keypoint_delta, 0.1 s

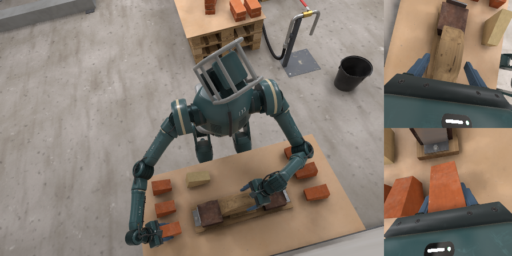R -264 1273 136, 57 79 20, 33 0 -94, 54. L 124 1168 260, -55 83 -12, -22 0 97, 83. Base. Camera 1338, -10 86 49, 99 12 0

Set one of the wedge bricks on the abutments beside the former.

R523464511506498489498498508 L550481510499498501498498500 B500500500
